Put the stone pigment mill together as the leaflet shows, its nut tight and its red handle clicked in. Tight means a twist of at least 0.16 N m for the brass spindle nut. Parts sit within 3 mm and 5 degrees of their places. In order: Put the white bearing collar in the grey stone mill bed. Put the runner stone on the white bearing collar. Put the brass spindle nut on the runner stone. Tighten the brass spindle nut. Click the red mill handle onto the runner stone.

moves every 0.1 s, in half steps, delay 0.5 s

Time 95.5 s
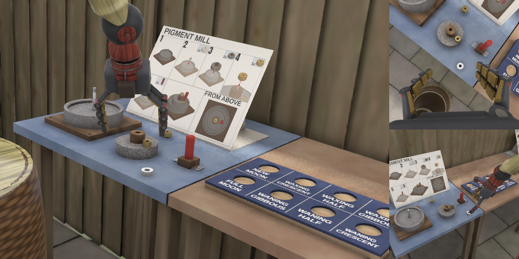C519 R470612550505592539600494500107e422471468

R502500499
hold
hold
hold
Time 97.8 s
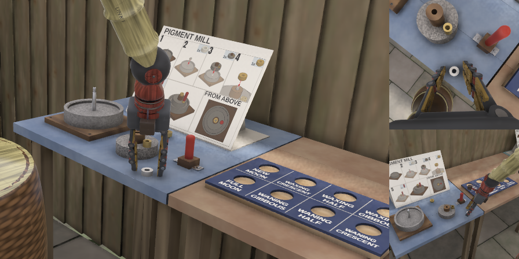C519 R476631554500594535600500500048e433484480

hold
hold
hold
R499498498502500501460
R498498499502500501466
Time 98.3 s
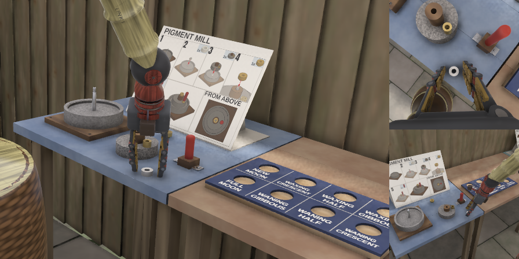C519 R476631554500594535600500500048e433484480

hold
hold
R501498498
hold
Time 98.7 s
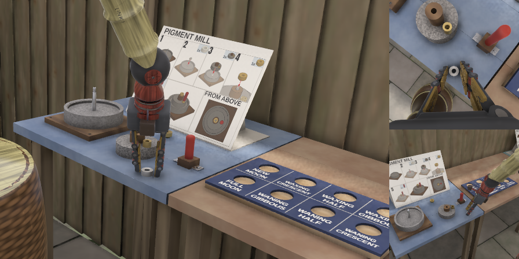C519 R476631554500594535600500500028e433484479

hold
hold
R499488498
R498476501500498500500
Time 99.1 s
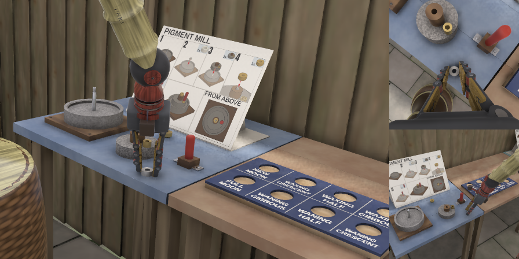C519 R476631554500593536600500500027e433484479

R492460514500496500500
R481450528500492500500
R468446551500488500500
R458444571500486500500
R450448583499486502500
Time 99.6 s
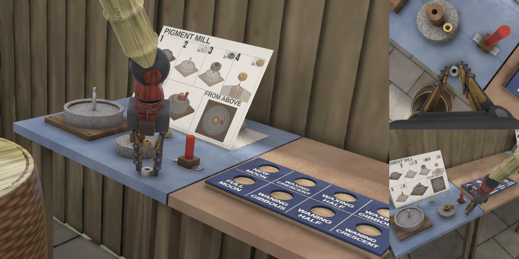C519 R476629554500593536600500500027e433483479

R449450587499486502500
R447454587502486501500e486498540
R449454589502484501500e484504541
R447456589502484501500e489508543
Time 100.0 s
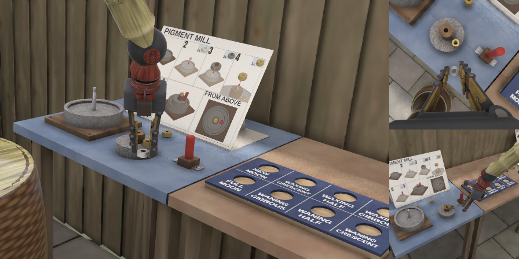C519 R470619564498594535600499508027e430477482

R448458591502486501500e488510547
R447464589502486501500
R446466590501486502500
R446466590501484502500
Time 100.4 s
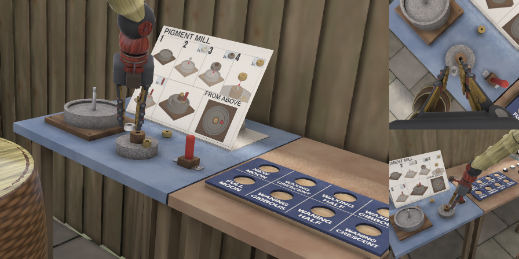C519 R460610583494594534598500518027e426475490

R446470590502484501500
R446476592504486501500
R446480590502486501500
R452490584502486501500
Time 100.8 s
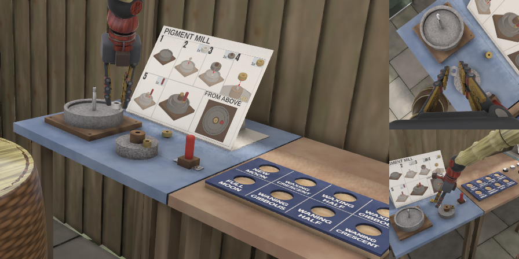C519 R449603602490594533596500528027e423476500

R458498571502488501500
R471506548504492501500
R484506527504496501500
R496504507
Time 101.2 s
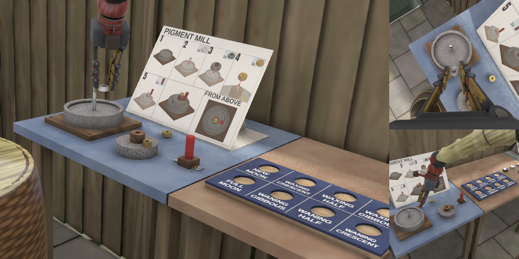C519 R437599622487594532592500538027e421481512

hold
R501496496
hold
hold
